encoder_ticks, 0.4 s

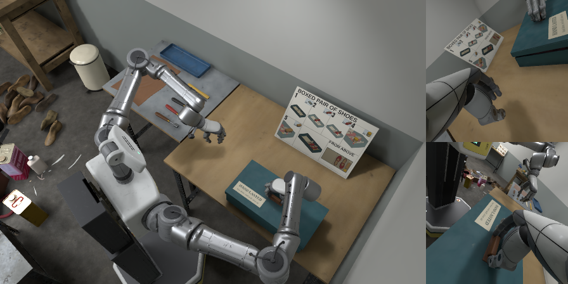R joints 70 86 -68 106 133 -72 -73, 532 -355 124, 0 0 -100, -20 98 0, 49, tips 13 17 134, 26 81 136, 7 84 135, -11 75 131. L joints 97 59 -89 121 -114 53 -118, 515 56 123, 1 0 -100, -83 55 0, 30, tips 15 -28 134, 25 -74 135, 6 -73 135, -12 -75 131. Torso joints 630. Base. Camera -7 -678 1493, 31 45 -84, 78 -63 -4
2849,3024,1273,3254,3562,1232,1219,49,13,17,134,26,81,136,7,84,135,-11,75,131,3149,2714,1032,3430,752,2646,705,30,15,-28,134,25,-74,135,6,-73,135,-12,-75,131,630,0,0,2048

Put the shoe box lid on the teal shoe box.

2837,3021,1274,3251,3561,1234,1215,35,16,50,126,23,59,130,6,74,133,-11,75,131,3148,2713,1032,3431,749,2647,707,30,14,-28,134,25,-73,135,6,-73,135,-12,-75,131,631,0,0,2048
